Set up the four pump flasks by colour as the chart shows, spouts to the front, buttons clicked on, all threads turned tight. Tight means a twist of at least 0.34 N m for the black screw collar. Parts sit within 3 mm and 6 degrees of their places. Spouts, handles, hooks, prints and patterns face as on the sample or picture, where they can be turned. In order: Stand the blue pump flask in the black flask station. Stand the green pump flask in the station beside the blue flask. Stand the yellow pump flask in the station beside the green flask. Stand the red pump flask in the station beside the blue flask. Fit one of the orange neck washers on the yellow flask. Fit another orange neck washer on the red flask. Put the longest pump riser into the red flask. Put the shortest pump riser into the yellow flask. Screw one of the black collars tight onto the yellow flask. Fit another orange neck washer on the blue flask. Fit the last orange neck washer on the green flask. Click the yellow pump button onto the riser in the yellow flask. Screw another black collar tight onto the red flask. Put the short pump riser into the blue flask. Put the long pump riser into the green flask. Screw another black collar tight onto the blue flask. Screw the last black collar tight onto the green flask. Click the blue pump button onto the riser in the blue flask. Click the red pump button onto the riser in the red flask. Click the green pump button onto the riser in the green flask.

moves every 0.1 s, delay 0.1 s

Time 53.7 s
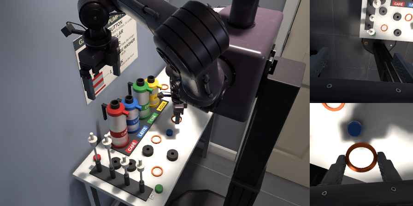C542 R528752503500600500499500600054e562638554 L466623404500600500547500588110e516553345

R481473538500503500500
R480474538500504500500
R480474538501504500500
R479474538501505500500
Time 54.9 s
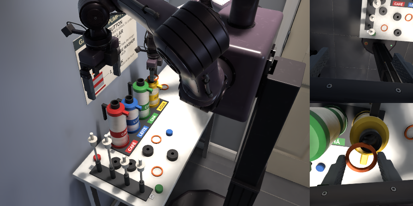C542 R499726554500600500527500596054e564621558 L466623404500600500547500588110e516553344

R497500506
R501499500501501501500
hold
hold
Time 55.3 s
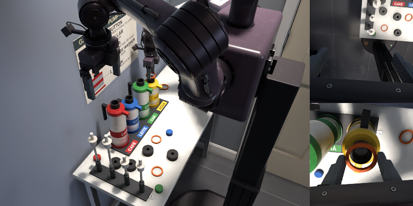C542 R496727558500600500530500595054e562622558 L466623404500600500547500588110e516554344

R501504499
R501509499
R501511500
R501511500
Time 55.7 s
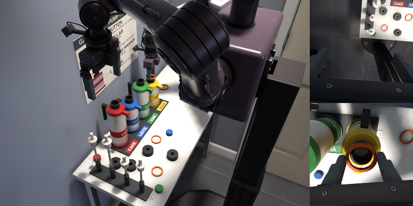C542 R496729558500600500530500595054e561623557 L466623404500600500547500588110e516553344

R501510499e492503497
R501509498
R501509499
R501509499
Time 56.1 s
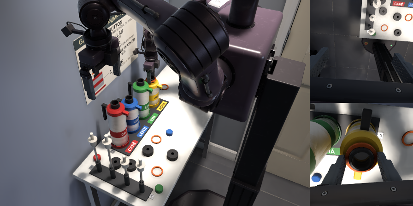C542 R496734558500600500530500595054e559624556 L466622404500600500547500588110e516553344

R501505499
hold
hold
R501500500500500500515
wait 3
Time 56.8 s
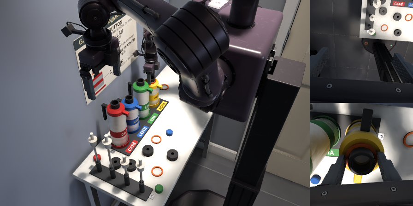C542 R496736558500600500530500595054e559626556 L466623404500600500547500588110e516553344

hold
hold
R501499499
hold
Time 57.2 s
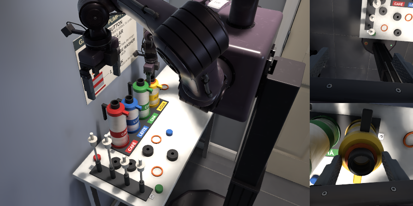C542 R496736558500600500530500595069e559626556 L466623404500600500547500588110e516553344

hold
hold
hold
R500499499
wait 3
R501489499
R502479498500499500500
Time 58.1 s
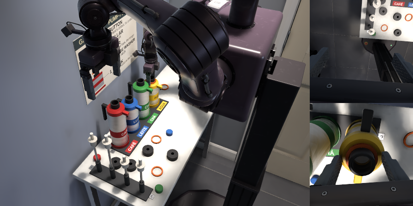C542 R496736558500600500530500595069e559626556 L466623404500600500547500588110e516553344

R507475492500498500500
R514477484500497500500
R522484473500496500500
R526494463500497500500e516495505
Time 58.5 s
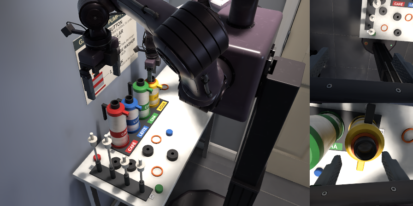C542 R499727554500600500527500596069e564621558 L466623404500600500547500588110e516553344

R523507457500497500500
R518517455
R512524456499498499500
R506528458499498500500
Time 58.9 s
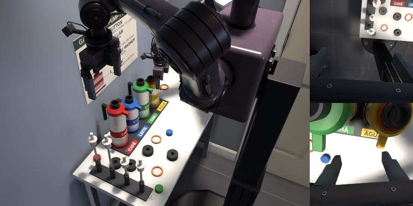C542 R508729537500600501523499597069e568622560 L467622404500600500547500588110e516554345

R503531459500498500500
R501532459500498500500
R498531459500498500500e472522483
R497531459500498500500e471522480
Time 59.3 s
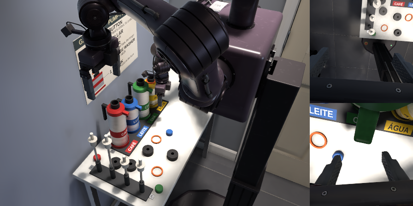C542 R510741521500600500521500598069e560632555 L466623404500600500547500588110e516554345

R494530460500498501500e473524477
R493530460500498501500e475525474
R491529460500498500500
R490527462500498500500
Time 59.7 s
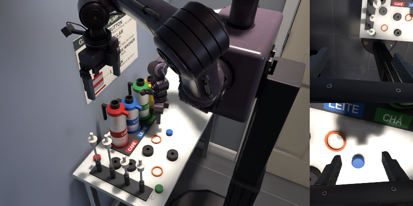C542 R507756501500600500517500599069e548642545 L466622404500600500547500588110e516554344

R492520470
R495513480500499501500
R498507490
hold
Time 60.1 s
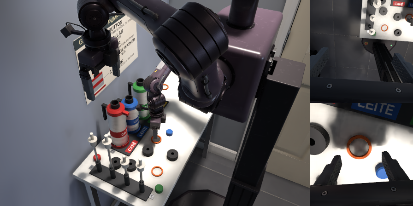C542 R503765488500600501515499599069e541651534 L466623404500600500547500588110e516554344

hold
R502499501
R502500500
R501507501
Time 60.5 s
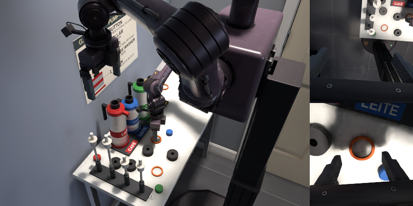C542 R503767487500600500515500599069e540651533 L466623404500600500547500588110e516554344

R502514501
R502518501e497507491
R501519501
R501517501
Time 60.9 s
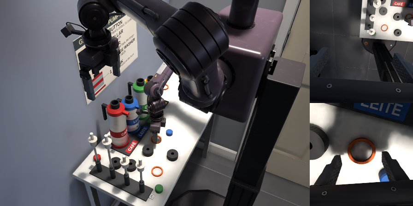C542 R503772487500600500515500599069e540654531 L466623404500600500547500588110e516554344

R502512501
hold
R501501500
hold
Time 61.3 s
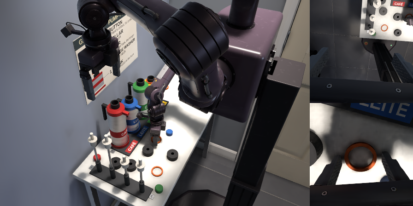C542 R504778487500600500515500599069e540656528 L466623404500600500547500588110e516554344

R501499500500499500479
hold
hold
hold
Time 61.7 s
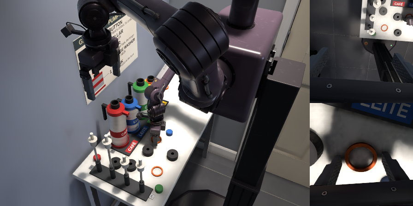C542 R503778487500600500514500599066e540656528 L466623404500600500547500588110e516554344

hold
hold
R501495501
R501486501500501500493
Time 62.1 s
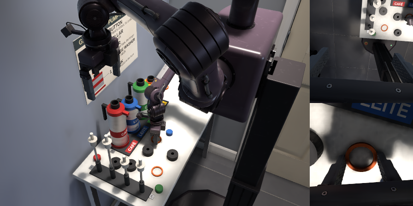C542 R503777487500600500514500599053e540656528 L466623404500600500547500588110e516554344

R500475500500501500504
R498464500e497482514
R493457500e495477514
R489453499e494477511
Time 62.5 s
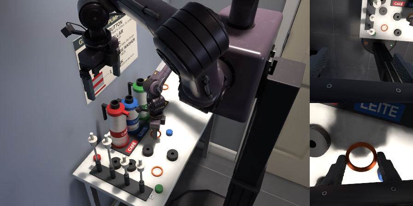C542 R502765487500600501515500599053e540651533 L466623404500600500547500588110e516554345

R486452499e493478508
R484452499e492478506
R483453499e490478503
R481454499e489478500
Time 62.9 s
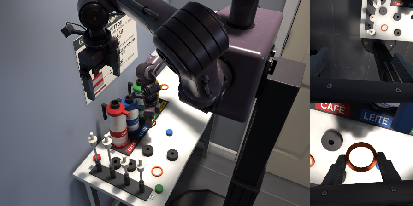C542 R495744487500600500515500599053e537641537 L466623404500600500547500588110e516554344

R480455498e488478498
R478455498500501500500e486475496
R477456498e484468494
R475456497499501500500e482463490
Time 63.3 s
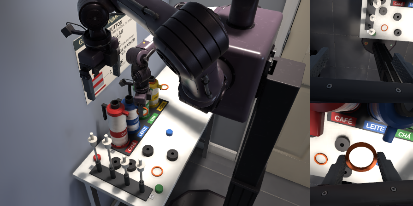C542 R485724486500600500516500599053e533631537 L466623404500600500547500588110e516554344

R472459497499502500500e483463487
R469461497500504500500e482461481
R466472497500505500500e480466473
R460486497500505500500e480482469
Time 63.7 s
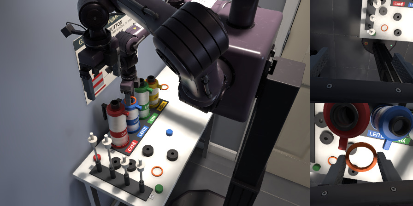C542 R472706484500600500520500598053e525614531 L466623404500600500547500588110e516554344

R462497498500505500500e482497469
R472503498
R483502500500502501500
hold
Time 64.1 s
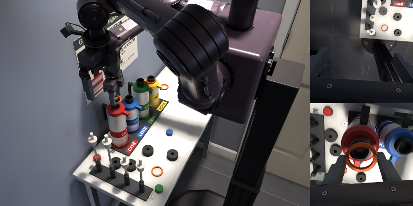C542 R458705483501600500525500597053e518610519 L466623403500600500547500588110e517554345

R502500501500500501500
hold
hold
hold
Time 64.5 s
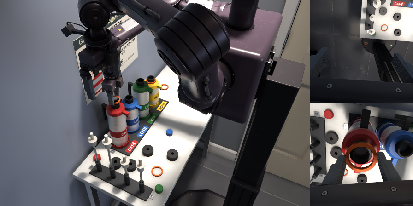C542 R456706483500600500526500596053e517610518 L466622404500600500547500588110e517554345

hold
R502501501
hold
hold
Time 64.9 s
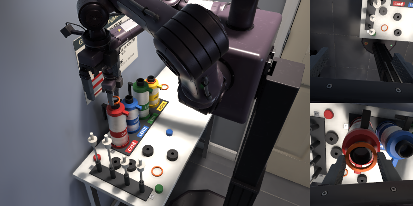C542 R456706483500600500526500597053e517611518 L466623404500600500547500588110e517554345

hold
hold
R502503500
R502508499
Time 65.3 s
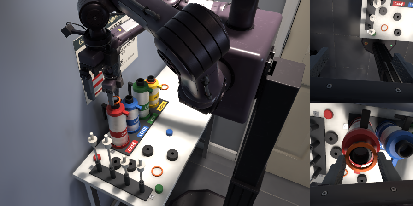C542 R456706483500600500526500596053e517611518 L466623404500600500547500588110e517554345

R502510500
R502509500
R502509500
R502510500
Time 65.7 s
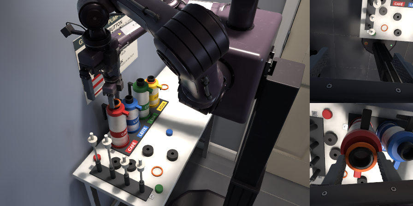C542 R456711483500600500526500597053e517613517 L466623404500600500547500588110e517554345

R502509501
R501508500
hold
R502501500
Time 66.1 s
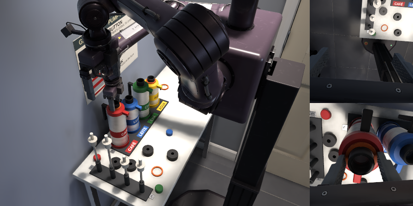C542 R456714483500600500526500596053e516616516 L466623404500600500547500588110e517554345

hold
hold
R502501501500500500515
hold
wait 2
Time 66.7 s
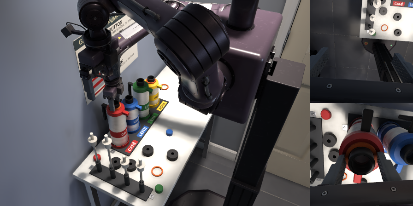C542 R456715483500600500526500597056e516616516 L466623404500600500547500588110e517554345

hold
hold
hold
hold
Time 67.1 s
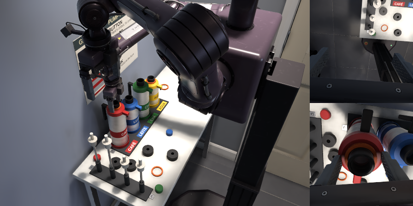C542 R456715483500600500526500597068e516616516 L466623404500600500547500588110e517554345

hold
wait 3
R502498501
hold
hold
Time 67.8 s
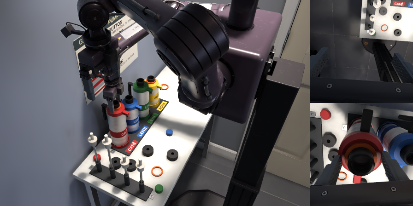C542 R456715483500600500526500597068e516616516 L466623404500600500547500588110e517554345

hold
R502491500 L501507503500501500460
R503483500500500500482 L499516507500501500460
R505480501501500502500 L497528511500502500460
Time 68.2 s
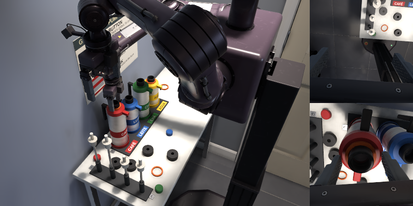C542 R456712483500600500526500597068e516615517 L466625404500600500548500588110e516555345

R508483503502500505500 L495537513500503500500
R516487504504499507500 L495542515500503501460
R525491506505499510500e515488525 L495543517500504501460e466511508
R535499509506499513500e520491530 L496543517500504501462e463514510
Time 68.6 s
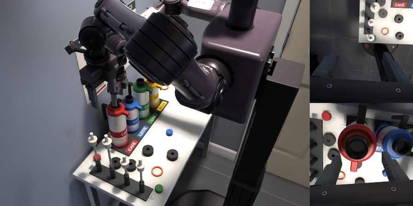C542 R461706484491600505525498597068e520611523 L463642410500600500552500586066e505558346

R540507512506498514500 L495543516501503500500e462517511
R539515513506498515500 L495543515501503500500e463518514
R534521514505498516500e522518526 L494543515500503501500e467515519
R530527515504498516500e529536529 L493543515500503501500e467519520
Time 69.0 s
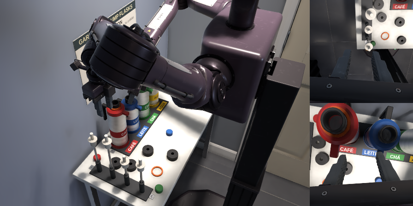C542 R477710489469594513524495597050e529609536 L460661417501600500556500583035e489565351

R526530517504498515500e537545530 L494542515500503500500e469520521
R521527516504498514500e539538525 L496537514501503500500e473520518
R518524514503499512500e537525520 L497531512501503501500e479518516
R516522512502499511500e525509513 L497527509500502501500e482514517
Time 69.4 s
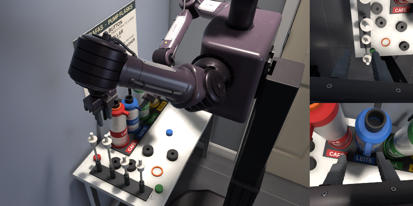C542 R487722496449584517523494597050e544625549 L457679424501600500560499580035e476573359

R513519510502499510500e507496505 L498524507500502501500
R510516510502499509500 L497520507
R508515509501498508500e486493493 L497519506500502500500
R507515509500498508500e507513501 L497519506
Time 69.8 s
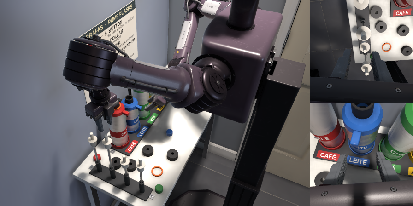C542 R493731501438576518522494597050e549626551 L455690427500600500562500579035e470578365

R508517510500499509500e528536506 L498516506501501500500
R511519515501499511500e532543503 L500512505
R512519516501498512500e525538498 L501509504500501500500
R512521517501498513500e523537494 L501507502
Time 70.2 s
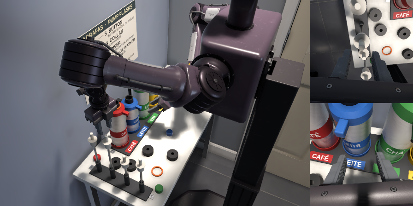C542 R496740507428567518521496598050e556637552 L454697429500600500563500578035e467581370

R511525519501498515500e527539490
R511523517500498514500e527535489
R509517513500498511500e522526490
R505510508500499507500e514515494
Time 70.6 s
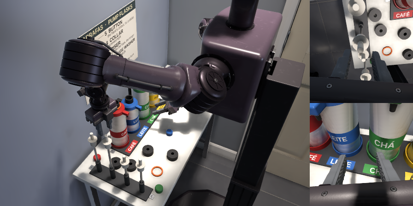C542 R501750514416552516518499598050e567653549 L454698430501600500564500577035e466582372

hold
hold
R500499499
hold
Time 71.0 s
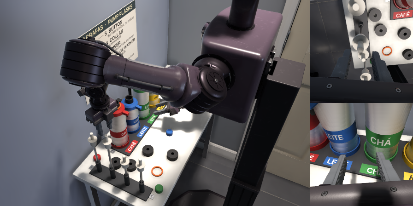C542 R502751516414549515517500598050e571657547 L454698430501600500563500577035e466582372

hold
R500499498 L502499499
hold
hold
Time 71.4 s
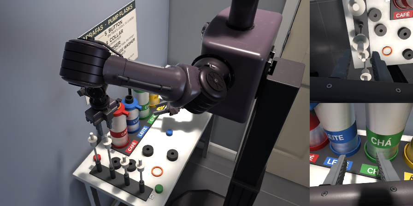C542 R502751515414548515517500598050e571657547 L454698430501600500564500577035e466582372

R501500499 L501500499
L501507498
Re505501500 L501515497
L501520497
R501500500e507501500 L502522498
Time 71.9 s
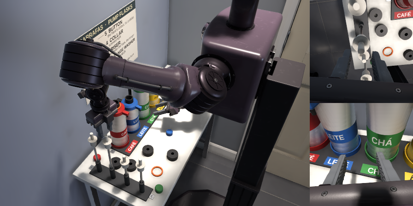C542 R501751515414548515517500598050e572657547 L454701429501600500563500577035e465584373

R500500500e507502500 L502519499500500501500
Re506502500 L501513500
L501506500
hold
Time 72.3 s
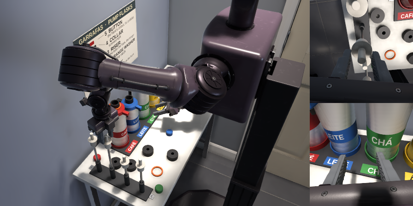C542 R501752515414549515517500598050e575658547 L454710429500600500563500577035e463588375

hold
L501499499500500500465
hold
hold
hold
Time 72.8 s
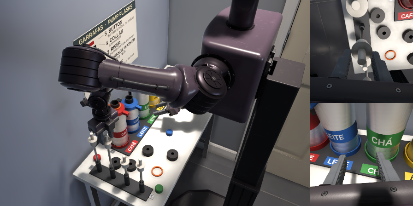C542 R501752515414549515517500598050e575658547 L454710429500600500563500577028e463588376

hold
hold
R501500498500499500500 L501498500
R506503493500497500500e505503499 L501489500
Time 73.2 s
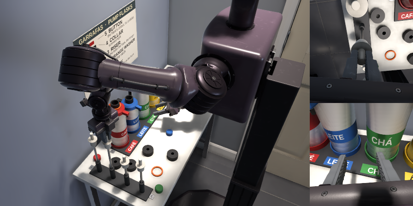C542 R501752515414549515517500598050e575658547 L454710429500600500563500577012e463588376

R512506486500494500500e512507497 L501479499
R521511476500490500500e519511494 L501469499
R525513469500488500500e523513491 L502463499
R522512473500490500500e519511492 L501459499
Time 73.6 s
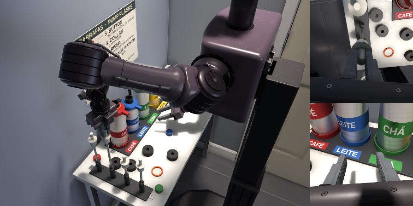C542 R508756507413549505506500600050e580661545 L454700429500600500563500577012e465584373

R516508482500493500500e513507494 L499457500e511487486
R508504491500496500500e507503497 L496453501e510491485
L494450502
L493448502
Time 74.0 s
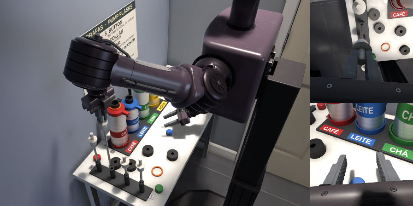C542 R513759501413549497497500600050e587664543 L453680429500600500564500577011e470578365

L494447502
L495448502
L494448502
L493448502
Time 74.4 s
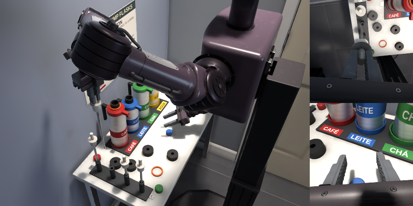C542 R513759501413549497497500600050e587664543 L450657431500600500564500577011e477569363

L493450502
L495461502
L497474501
L499487500
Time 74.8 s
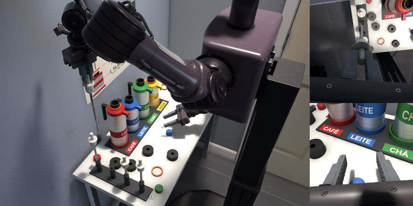C542 R513759501413549497497500600050e587664543 L447638432500600500564500577011e484561366

L500495499
hold
L501500499
hold
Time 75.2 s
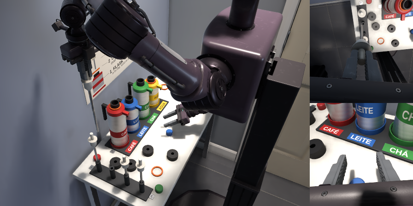C542 R513759501413549497497500600050e587664543 L446635432500600500564500577011e485559367

hold
B501497500
B505489500
R501500500 B510476501
B515464501
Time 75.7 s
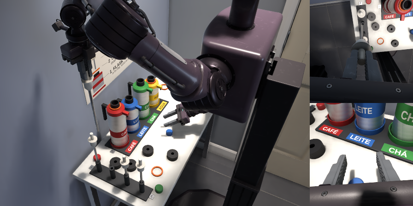C542 R513759502413549497497500600050e587664545 L446636432500600500564500577011e485559369

B519455501
B522449500
B522446500
B522447501
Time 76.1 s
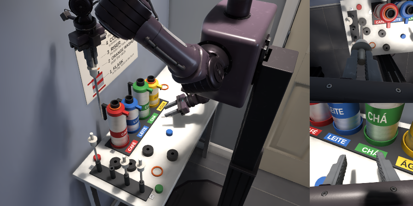C542 R515759523413549497497500600050e588664565 L448636454500600500563500577011e487559390

B521450501
B518457501
B514466501
B509477500
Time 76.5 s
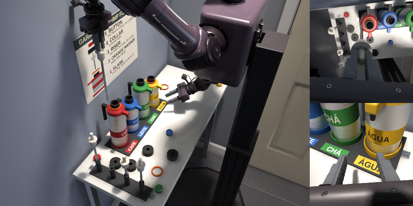C542 R517759547413549497496500600050e590664589 L451636478500600500563501578011e490559412

L500500494501500500500 B505489500
hold
hold
hold
